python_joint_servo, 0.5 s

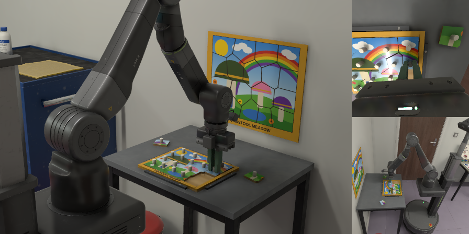R joints 2 46 99 0 35 -6, 501 -85 827, 0 0 -100, 7 -100 0, 12. Torso joints 459. Base. Camera -597 -908 1454, 70 63 -32, 67 -74 1
arm.servo_j([0.043, 0.803, 1.723, -0.007, 0.612, -0.108])
arm.gripper.move(0.012)
torso.move(0.459)
base.move(0.000, 0.000, 0.000)

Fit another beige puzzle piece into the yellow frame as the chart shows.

arm.servo_j([0.041, 0.766, 1.721, -0.002, 0.652, -0.109])
arm.gripper.move(0.027)
